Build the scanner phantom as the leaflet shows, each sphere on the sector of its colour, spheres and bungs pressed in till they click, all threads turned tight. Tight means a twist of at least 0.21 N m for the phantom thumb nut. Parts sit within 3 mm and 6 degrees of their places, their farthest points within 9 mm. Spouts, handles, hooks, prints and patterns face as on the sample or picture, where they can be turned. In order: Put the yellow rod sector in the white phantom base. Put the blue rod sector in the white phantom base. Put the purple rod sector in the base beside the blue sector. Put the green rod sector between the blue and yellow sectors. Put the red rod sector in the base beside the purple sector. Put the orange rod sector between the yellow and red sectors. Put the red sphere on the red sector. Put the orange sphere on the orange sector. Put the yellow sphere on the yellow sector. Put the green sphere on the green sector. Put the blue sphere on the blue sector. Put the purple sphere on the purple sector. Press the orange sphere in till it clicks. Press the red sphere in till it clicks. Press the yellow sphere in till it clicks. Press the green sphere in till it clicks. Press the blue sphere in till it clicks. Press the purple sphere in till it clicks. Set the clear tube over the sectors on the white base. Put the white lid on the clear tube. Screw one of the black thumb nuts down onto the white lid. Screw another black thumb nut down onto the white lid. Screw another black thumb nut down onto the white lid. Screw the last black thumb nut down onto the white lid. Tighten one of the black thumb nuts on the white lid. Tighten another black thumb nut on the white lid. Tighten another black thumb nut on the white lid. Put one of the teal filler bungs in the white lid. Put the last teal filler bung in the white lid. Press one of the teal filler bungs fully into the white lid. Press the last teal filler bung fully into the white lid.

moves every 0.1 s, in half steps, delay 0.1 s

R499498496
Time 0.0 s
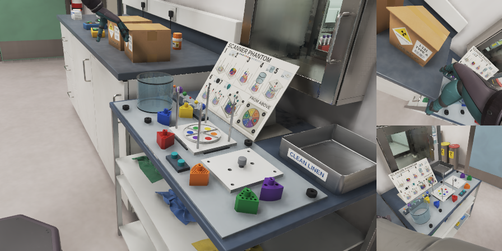C526 R423573600500600500591500541096t515488623i521606624m504606625r487607622l472604602e342476535

R499494496
R500482498e500486502
R500464498e500468502
R500446498e500452500
R499436496e497446497
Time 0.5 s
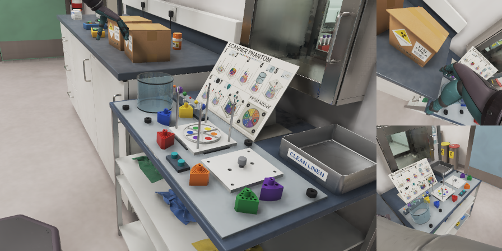C526 R423569600500600500591500541096t515488623i521606624m504606625r487607622l472604602e342471535

R497440497e498448498
R498446498e498450500
R500450498e500452502
R500450498e500452502
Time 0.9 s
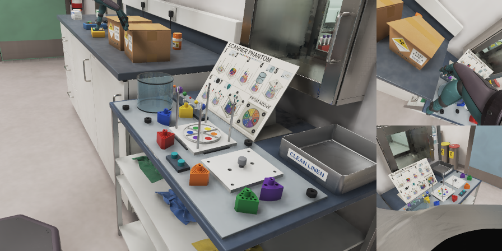C526 R423559600500600500591500541096t515488623i521606624m504606625r487607622l472604602e342462534

R499448496e500452502
R499450496e500452502
R499458496e501456506
Re501472506
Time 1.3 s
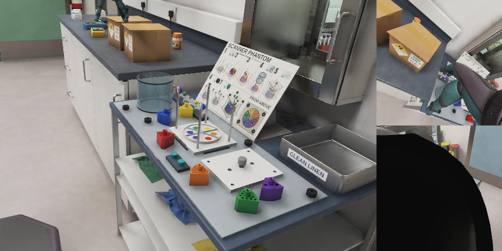C526 R423550600500600500591500541096t515488623i521606624m504606625r487607622l472604602e342453534

hold
hold
hold
hold
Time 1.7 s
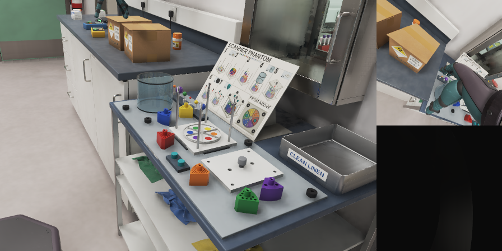C526 R423548600500600500591500541096t515488623i521606624m504606625r487607622l472604602e342451535

hold
B503497500
B509491500
B516483500
R505498495 B523475500
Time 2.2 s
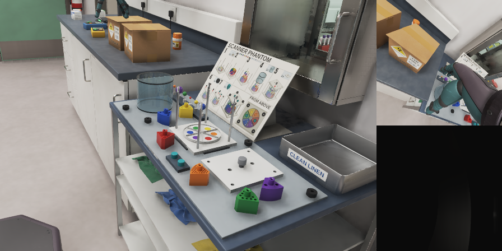C526 R426548599500600500591500541096t515488623i521606624m504606625r487607622l472604602e347451533

B530469500
R502498498 B536463499
B540459499
B543456500
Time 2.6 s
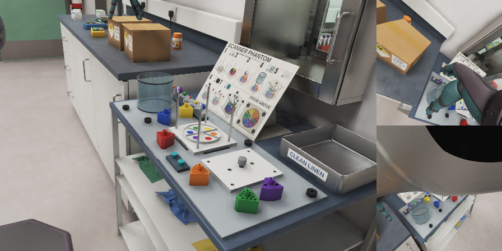C526 R445548591500600500591500541096t515488623i521606624m504606625r487607622l472604602e367451525

B545454500
B545452500
B545452500
B544454500
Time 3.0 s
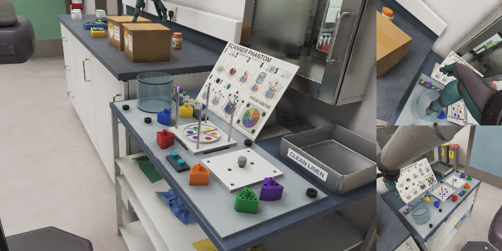C526 R472548580500600500591500541096t515488623i521606624m504606625r487607622l472604602e394451514

B542456499
B538460499
B534465500
B528472500
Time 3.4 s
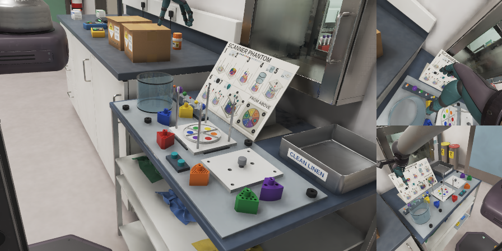C526 R496548570500600500591500541096t515488623i521606624m504606625r487607622l472604602e417451505

B521478500
B514485500
B507492500
hold
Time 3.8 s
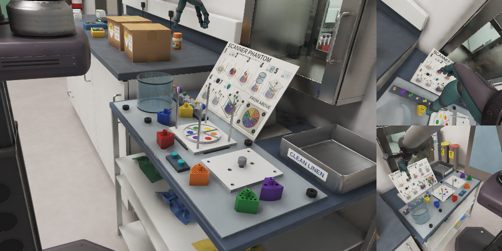C526 R507548566500600500591500541096t515488623i521606624m504606625r487607622l472604602e426451501

hold
hold
hold
R501498496
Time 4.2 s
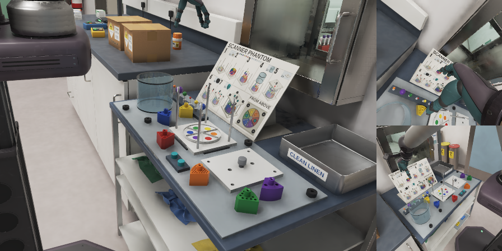C526 R507548566500600500591500541096t515488623i521606624m504606625r487607622l472604602e426451501

hold
Ri501500500r500489501l500498501
Ri502500500m501500500r500458494l502476507
Ri502500500m502500500r502437467l506446496
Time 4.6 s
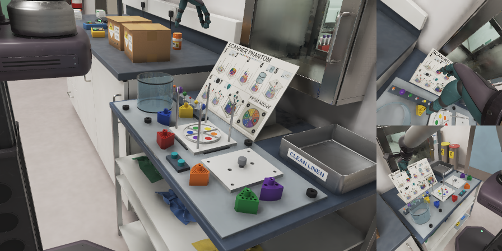C526 R507548566500600500591500541096t515488623i522605624m504606625r487598623l472602604e426451501

Rm502500500r503451448l507440468
Rl505464455
Rl501490466
Rl500501485
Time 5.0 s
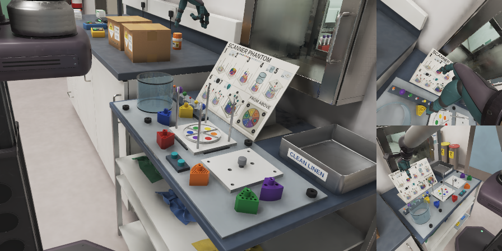C526 R507548566500600500591500541096t515488623i523606624m506606625r490539572l479537569e426451501

Rt500501500i500499500m500499500r500501495
R499494494500504500500t500512501i500485501m500488500l500501497
R500488490500508500500
R500502480502520498500t500514501i501488500m500488500
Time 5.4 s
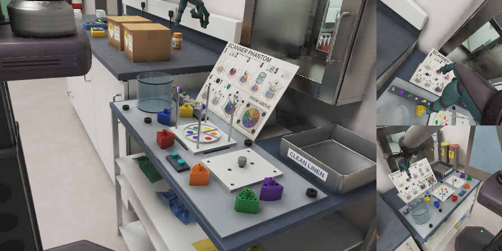C526 R507548566500600500592500540087t515495624i523595626m506599625r490540566l478539560e425451501

R499534467502536498500t500512500i501489500m500488500
R498570453500554498500t500513500i500488500m500488500
R500594443499568496500t500513500i500488500m500488500
R500606436501576494500t500511500i500488500m500488500
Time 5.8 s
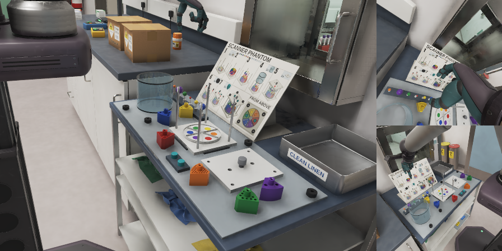C526 R507555560501600500599499516056t515511624i524580625m506584625r490540566l478539559e417461509

R501612432501580494500t500510500i500488500m500488500
R501614432501582494500t500509500i500495500m500488500
R501614432499582496500t500509500i500495500m500495500
R499618441499572496500t500503500m500495500
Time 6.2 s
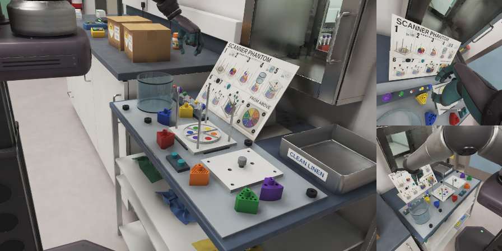C526 R508576548504600499594496467030t515524625i524569625m506569626r490540566l478539559e411483521

R499622451497558497500i500499500m500499500
R498624466498538498500t501511497i499494498m500493498r500500499l501500499
R500618480500520500500t500502499i500498499m500498499r499500500l501500500
R500600490500508500500t501511497i499494499m500494498r500500498l500500499
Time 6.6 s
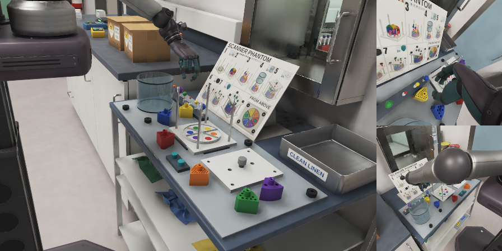C526 R508598541505600496578494438017t516531623i523563624m506563624r490540566l479539559e415502525

R499576494t499496501i500502501m500502501r500500501l500500501
R499546496r500500501
hold
R498506498t500498501
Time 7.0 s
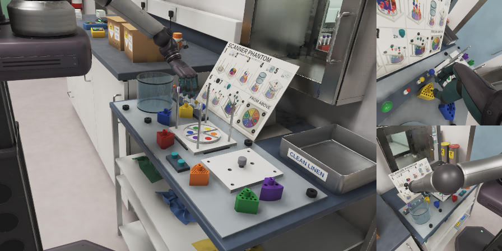C526 R508611540505600496577494437020t515529624i523564625m506564625r490540566l479539560e417510526

hold
hold
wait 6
R499496496
hold
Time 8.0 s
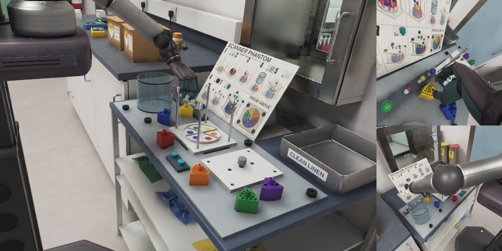C526 R508611540505600496577494437022t515528624i523565625m506565625r490540566l479539560e417510526

hold
hold
R495516497
R493534497
R495544497
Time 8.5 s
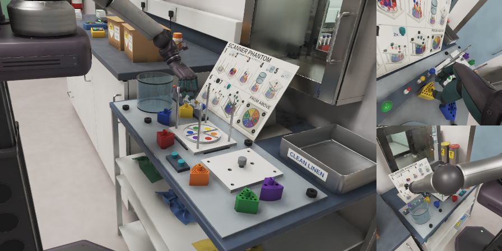C526 R508612540505600496577494437022t515528624i523565625m506565625r490540566l479539560e417511526

R497540497
R499526496
hold
hold
